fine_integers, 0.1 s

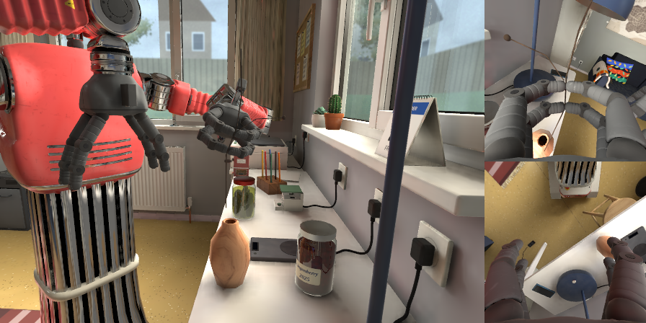R 440 -95 253, 0 0 -100, 0 100 0, 126, tips 18 -74 147, 18 74 147, -18 74 147, -18 -74 147. L 545 59 292, 69 -66 -30, -59 -75 30, 0, tips 18 8 130, 18 -7 130, -18 -7 130, -18 7 130. Camera 877 -311 363, -62 76 -20, 77 64 2
44006,-9545,25301,-23,-31393,-5,12610,1842,-7383,14668,1842,7364,14674,-1842,7364,14674,-1842,-7364,14674,54515,5925,29211,20847,-4744,13397,0,1842,765,12996,1842,-677,13001,-1842,-718,13023,-1842,735,13029

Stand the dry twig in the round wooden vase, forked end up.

43991,-9529,25308,-23,-31404,0,12610,1842,-7381,14668,1842,7362,14674,-1842,7362,14675,-1842,-7362,14675,54938,5754,29266,19432,-5391,13305,0,1842,625,12881,1842,-372,12797,-1842,-239,12773,-1842,239,12782
